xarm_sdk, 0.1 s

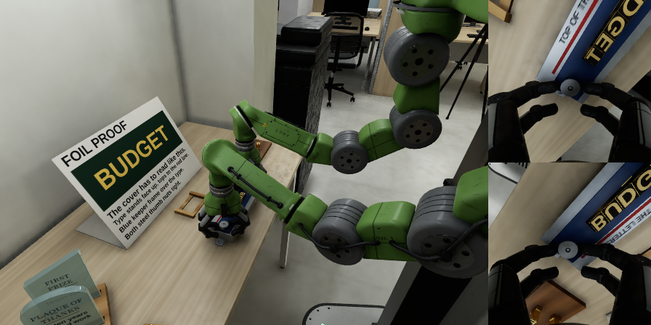R 459 -276 853, 0 1 -100, 90 45 0, 31, tips 18 -23 131, 18 24 131, -18 24 130, -18 -24 130. L 507 -70 853, 0 0 -100, -98 -21 0, 31, tips 18 24 131, 18 -23 131, -18 -24 131, -18 24 131. Base. Camera 415 487 1478, 5 -82 -57, -100 -6 -1
right.set_servo_cartesian([459.2, -275.9, 853.4, -180.0, -0.3, 116.5])
right.set_gripper_position(209)
right.move_thumb(18.3, -23.5, 130.6)
right.move_index(18.4, 23.6, 130.7)
right.move_middle(-18.4, 23.6, 130.5)
right.move_ring(-18.4, -24.0, 130.4)
left.set_servo_cartesian([507.3, -70.5, 853.2, -179.7, -0.1, -78.1])
left.set_gripper_position(208)
left.move_thumb(18.2, 23.6, 130.5)
left.move_index(18.4, -23.2, 130.6)
left.move_middle(-18.4, -24.1, 131.0)
left.move_ring(-18.4, 23.7, 130.8)
base.move(0.0, 0.0, 0.0)

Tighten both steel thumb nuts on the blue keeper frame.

right.set_servo_cartesian([459.0, -276.7, 853.6, -180.0, -0.3, 116.3])
right.set_gripper_position(208)
right.move_thumb(18.3, -22.8, 130.0)
right.move_index(18.4, 23.7, 129.9)
right.move_middle(-18.4, 23.4, 131.0)
right.move_ring(-18.4, -23.3, 130.9)
left.set_servo_cartesian([506.2, -70.4, 852.4, -179.8, -0.1, -73.1])
left.set_gripper_position(210)
left.move_index(18.4, -23.6, 130.0)
left.move_ring(-18.4, 24.0, 130.9)
base.move(0.0, -0.1, 0.0)
